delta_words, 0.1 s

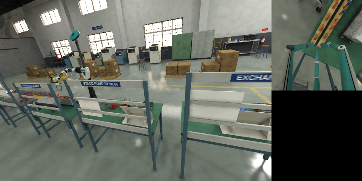R -1946 887 2484, 3 100 0, -35 1 -94, 30, tips 0 -21 200, 19 11 200, -19 11 200. Base. Camera 1079, -5 41 91, 99 13 0

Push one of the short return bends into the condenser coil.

R right 5 down 20 near 4 tipleft 1 open 1t500500500i500500500m500500500 B500500500
